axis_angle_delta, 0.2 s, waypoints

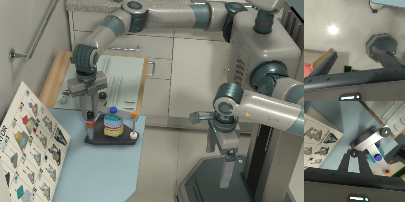R 697 75 140, 0 0 -100, -96 -28 0, 27. L 355 487 254, 0 0 -100, 0 -100 0, 128. Base. Camera 758 1380 1319, -16 -74 -65, -98 19 3

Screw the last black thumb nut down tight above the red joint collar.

right position: 0.0 -0.1 0.0; rotation: 0.00 0.00 -1.00 35.2; gripper: 0.0
left position: 0.0 0.0 0.0; rotation: 0.72 -0.69 -0.03 0.1
base: 0.0 0.0 0.0
